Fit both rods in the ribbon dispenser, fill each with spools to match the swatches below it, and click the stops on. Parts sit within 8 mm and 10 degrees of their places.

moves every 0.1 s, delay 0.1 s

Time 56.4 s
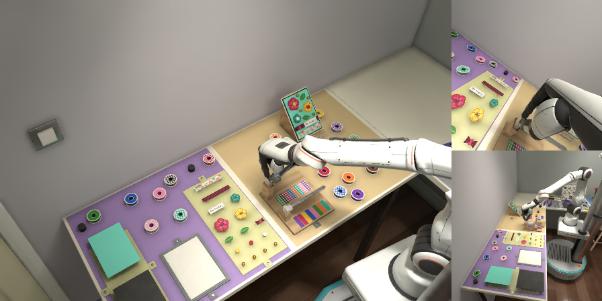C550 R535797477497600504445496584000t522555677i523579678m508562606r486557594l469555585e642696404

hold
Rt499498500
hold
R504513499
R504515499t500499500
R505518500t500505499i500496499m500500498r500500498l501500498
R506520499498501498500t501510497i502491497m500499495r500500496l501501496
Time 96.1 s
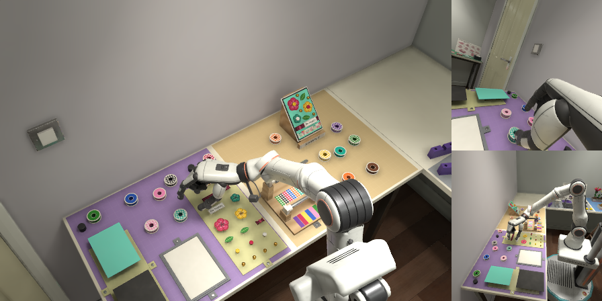C550 R467804456449585486415453523032t521529677i521604678m509562605r486557594l470555585e563705387

R448509514518495492500
R448510513518495491500
R449509512518495492500
R451509512518495492500
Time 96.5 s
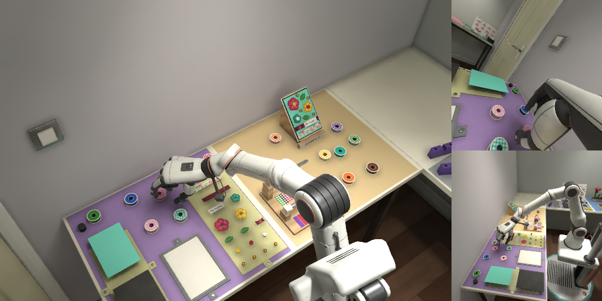C550 R445810464463593503407463504032t521529677i521604678m509562605r486557594l470555585e553709393

R454509511517495492500
R457508510517494492500
R462507508517494492500
R466506507517494492500
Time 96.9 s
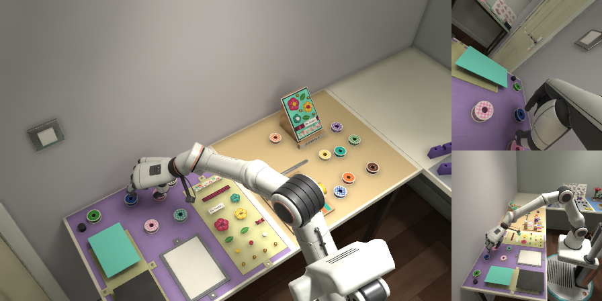C550 R427815470476594523403478488032t521529677i521604678m509562605r486557594l470555585e540716398

R472505505517494492500
R477504503517494492500
R485502502514495494500
R491500501510497496500
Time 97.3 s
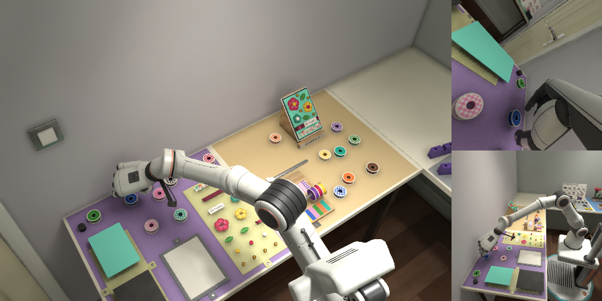C550 R416817473485589542403495476032t521529677i521604678m509562605r486557594l470555585e531721398

R497499500505498498500
hold
R501499500501500500500
hold
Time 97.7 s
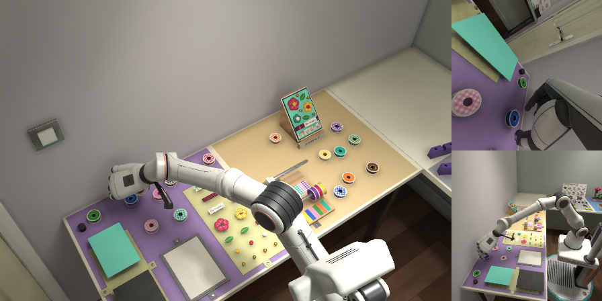C550 R414817474487587548404500474032t521529677i521604678m509562605r486557594l470555585e529722397

hold
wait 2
R502498499
hold
R502498500
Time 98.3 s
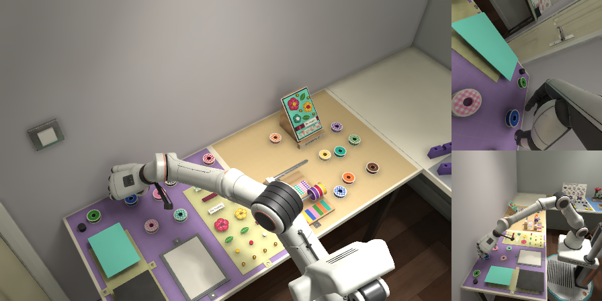C550 R414817474487587548404500474032t521529677i521604678m509562605r486557594l470555585e529722397

hold
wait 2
R501505498
R501512496
R501516496
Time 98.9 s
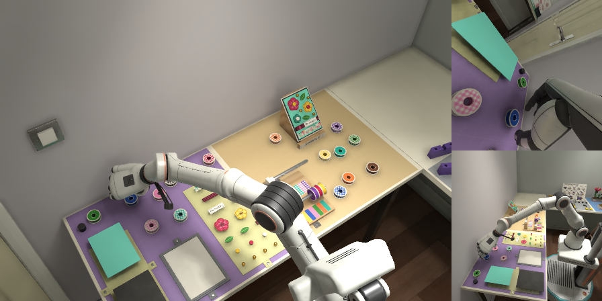C550 R414818474487587548403500474032t521529677i521604678m509562605r486557594l470555585e529722397

R501514499t500503500i500496500
R501512499t501505500i500493500
R501508500t500505500
R501503499t500504500i500493499
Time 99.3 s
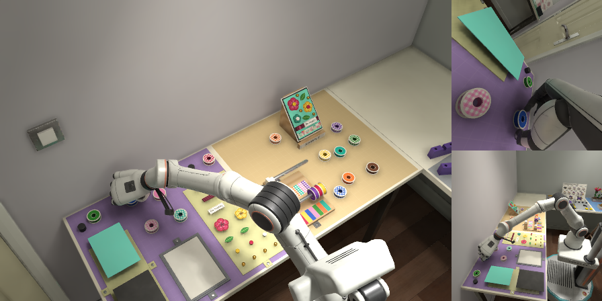C550 R414825473487587548403500474028t521531677i522601679m509562605r486557594l470555585e527724398

Rt500499500i500498499
Rt500503499i500494499m500500499r500500499l500500499
Rt501508498i501492498m500500496r500501496l501501497
R501498500t501511498i501490498m500500495r500500496l501501496
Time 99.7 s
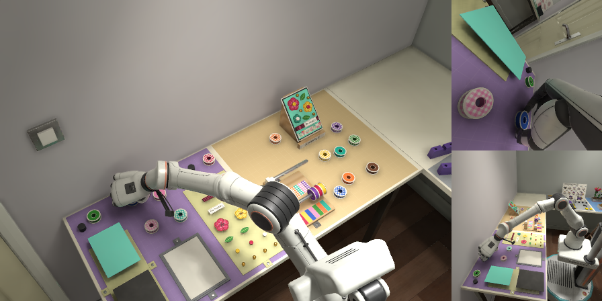C550 R414826473487587548403500474026t521532677i522597678m509562605r486557593l470555584e527724398

R501493500m500500495r500500496l501501496
R504487500499500501500m500500495r500500496l501501496
R514480502496502502500m500500496r500500496
R527477505493504504500m500500496r500501496l500501497
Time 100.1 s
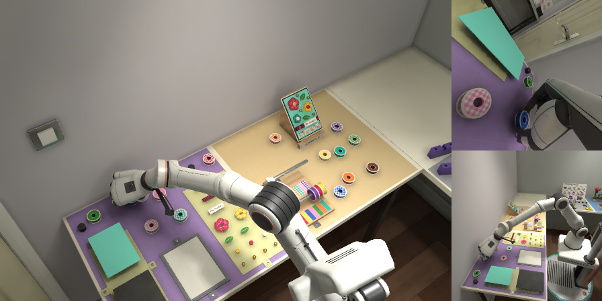C550 R414823473487587548404500474024t521534676i522596678m509562599r486557588l470557580e528723398

R539475507490506505500m500500496r500501496l500501497
R547475508489506505500
R551477509488506505500m500500496r499501496l500501497
R553479509488507505500
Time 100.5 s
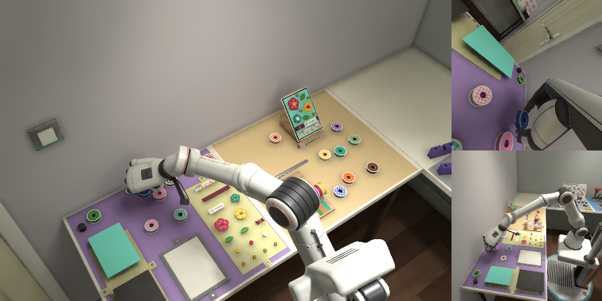C550 R429814475483591538402490482024t521534676i522596678m509562594r486558583l470558576e539716396

R555481509488507505500m500501497r499502498l500501497
R555483508488506505500
R555485509488506504500m500502498r500502499
R556485509488506504500
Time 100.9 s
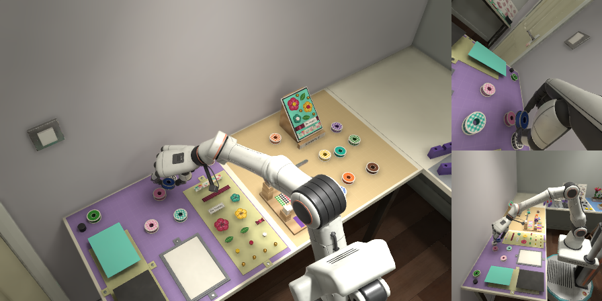C550 R451806477477594524403478493024t521534676i522596678m509563590r486559580l469559573e552709393

R556486508488506504500
R557487508488506504500
R556487509487506504500
R557488509487507504500
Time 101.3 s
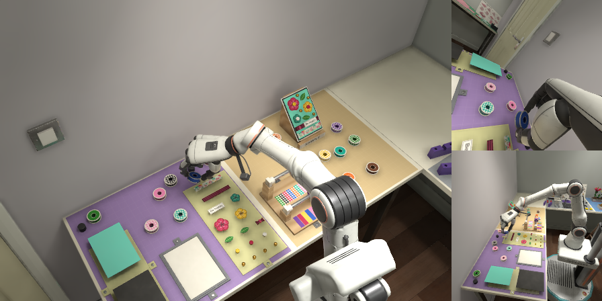C550 R474800480471595511405471506025t521534676i522596678m509564589r486560580l469559572e562707390

R557489509488507504500
R557490508488506505500
R557490508488506505500
R557491508488506504500
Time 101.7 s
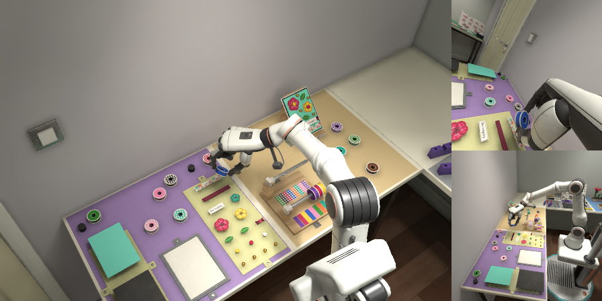C550 R498795483463593498409465521025t521534676i522596678m509564589r486560580l469559572e569706390

R557492507488505504500
R556494507488505504500
R556495507487506505500
R558495507487506505500
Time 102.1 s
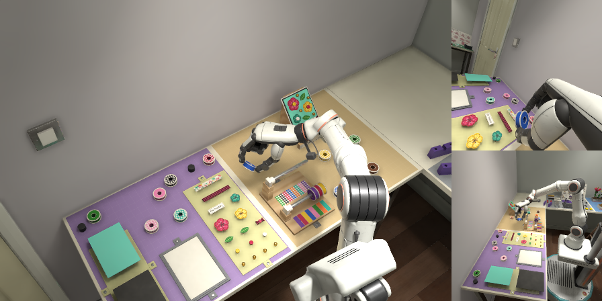C550 R522791485455588487414462535025t521534676i522596678m509564589r486560580l469559572e576707394

R558497507488506505500
R557500506488505504500
R557503505488505504500
R557506505488506505500
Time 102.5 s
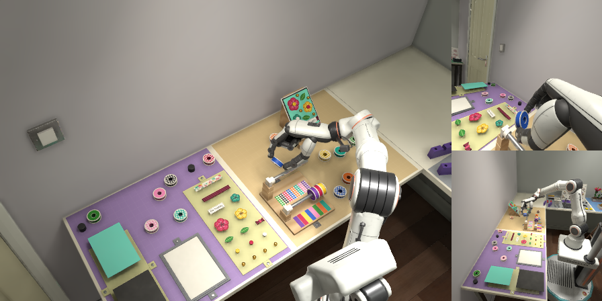C550 R545789488446581476422462549025t521534676i522596678m509564589r486560580l469559572e584710400

R557511505488506505500
R556516504488505505500
R553522503488505505500
R550528500488506505500
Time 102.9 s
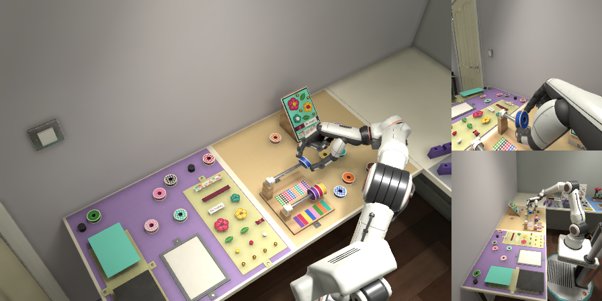C550 R569792489437571469430466562025t521534676i522596678m509564589r486560580l469559572e596718409

R544532496488506505500
R536534492488506505500
R525535488488506505500
R515533485489506505500
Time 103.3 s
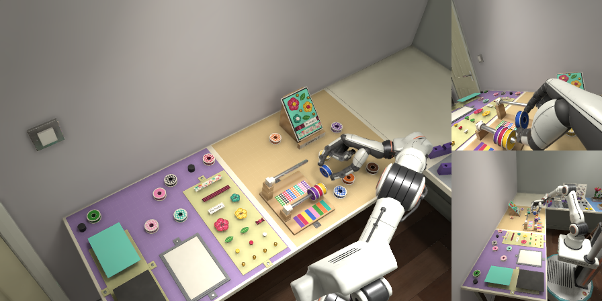C550 R588805488428559464439472574025t521534676i522596678m509564589r486560580l469559572e608728415

R506526485491505503500
R500515489494503502500
R499506494
hold
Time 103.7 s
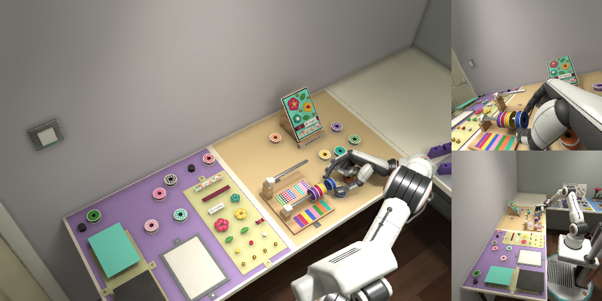C550 R591815483422549462447479582025t521534676i522596678m509564589r486560580l469559572e614732417

hold
hold
hold
hold
R498500499
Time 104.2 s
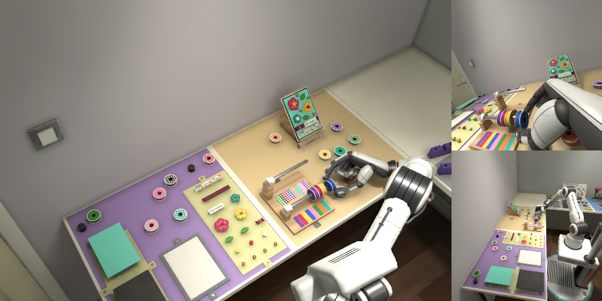C550 R591816482422549462447479582025t521534676i522596678m509564589r486560580l469559572e614733417

R497500499
hold
hold
hold
R496498499
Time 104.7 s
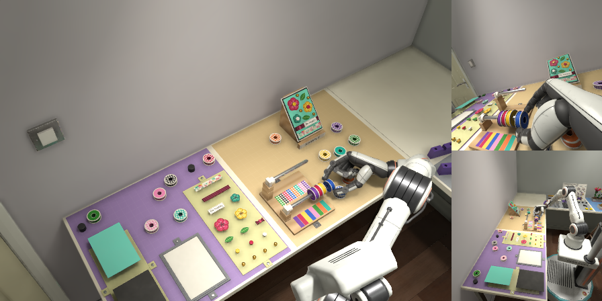C550 R591816482422549462446479582025t521534676i522596678m509564589r486560580l469559572e614732417

R491497499499499500500
R489497496
R489498493t501507499i501493499r500501499
R488499491t500502500i500498500
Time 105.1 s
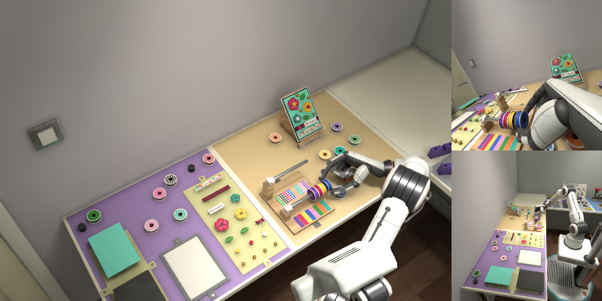C550 R587815481422549460446480582025t521534676i522596678m509564589r486560580l469559572e612731417

R488499491t500499500i500501500r500499500
R490499493t500499500i500501500r500499500
R493499496t500498500i500502500
R497499498t500498500i500502500
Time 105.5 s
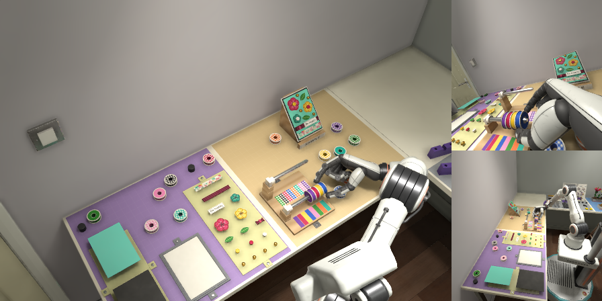C550 R583815478422549460446480582027t521532676i521598678m509564589r486560580l469559572e610728415

Rt500496500i500503500
hold
Rt500499500i500503500m500498506r500498503l501498505
Rm500497510r500498509l500498504
